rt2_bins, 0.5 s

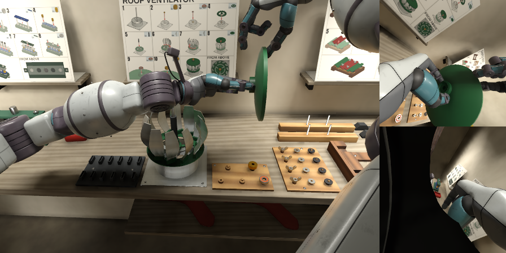R 846 -151 395, -8 25 -96, -17 95 26, 25, tips 21 27 153, 22 89 155, 9 54 92. L 835 -140 290, 24 -97 0, -91 -22 34, 21, tips 21 -30 153, 22 -87 155, 9 -56 79. Base. Camera 196 -264 574, 75 36 -55, 41 -91 -3

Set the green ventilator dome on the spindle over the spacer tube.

0 131 116 140 128 128 128 201 128 128 128 128 128 128 128 128 128 128 128 128 128 128 128 242 128 128 128 128 128 128 128 128 128 128 128 128
